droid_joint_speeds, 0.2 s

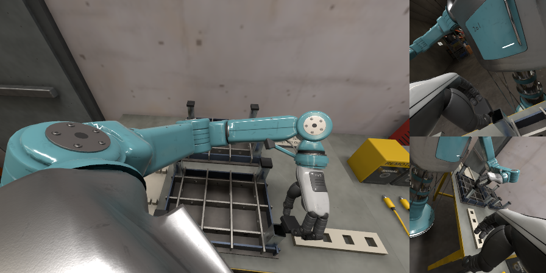R joints 98 63 -101 85 129 -71 -77, 458 -314 225, 0 0 -100, 0 100 0, 52, tips 15 13 124, 21 80 125, 4 80 125. L joints 56 24 -55 93 104 -94 -57, 345 51 190, -25 -5 -97, 53 83 -18, 30, tips 15 -23 124, 21 -68 125, 4 -69 125. Torso joints 401. Base. Head 51 44. Camera 91 64 611, 45 56 -70, 78 -63 0

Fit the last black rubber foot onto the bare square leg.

[0.00, 0.00, 0.00, -0.01, 0.00, 0.00, 0.00, 0.46, 0.000, 0.000, 0.000, 0.000, 0.000, 0.000, 0.000, 0.000, 0.000, 0.07, -0.15, -0.09, -0.13, 0.17, -0.42, -0.37, 0.84, 0.005, 0.000, -0.001, 0.000, 0.000, 0.000, 0.000, 0.000, 0.000, 0.000, 0.000, 0.000, 0.00, 0.00, 0.00]
